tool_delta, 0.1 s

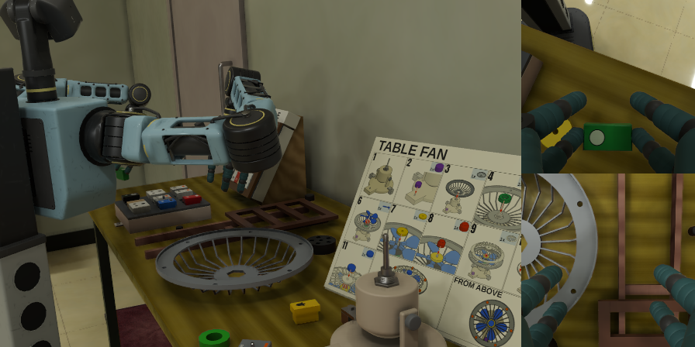R -99 330 1325, -24 97 -11, -40 0 91, 77, tips 19 -47 131, 19 47 131, -19 47 131, -19 -47 131. L -445 371 1755, -33 89 -32, -70 -1 71, 36, tips 19 26 131, 19 -26 131, -19 -29 132, -19 29 132. Base. Camera 481, -1 23 97, 100 6 0

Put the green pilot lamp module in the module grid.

R500500500500500500501t500500500i500501500m500500500r500500500 L515419492523502459501t500500500i500500500m500507499r500493499 B500500500
